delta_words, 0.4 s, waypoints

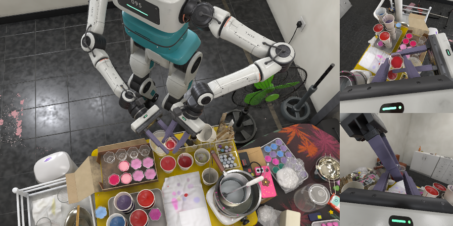R 2 1105 389, 69 14 -72, -72 0 -69, 46. L -3 1094 390, -41 82 -40, -70 1 72, 47. Camera 1347, 0 90 43, 100 0 0

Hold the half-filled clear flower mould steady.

R away 1 tipaway 0 close 2 L near 1 tipaway 0 open 17
